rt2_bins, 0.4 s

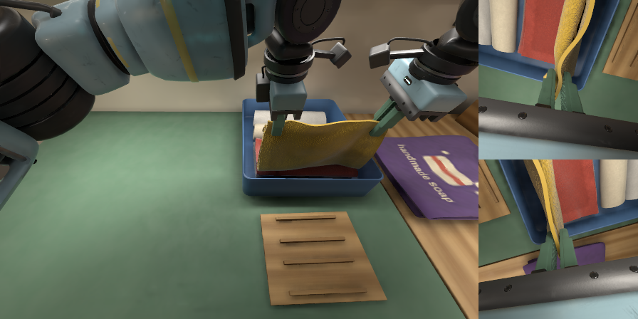R 520 -285 181, 15 5 -99, 99 -1 15, 7. L 525 -78 181, 16 -6 -99, -99 1 -16, 10. Base. Head 0 48. Camera 221 0 414, 67 0 -74, 0 -100 0

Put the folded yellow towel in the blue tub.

0 141 128 111 128 128 128 242 141 128 111 128 128 128 237 128 128 128 128 128
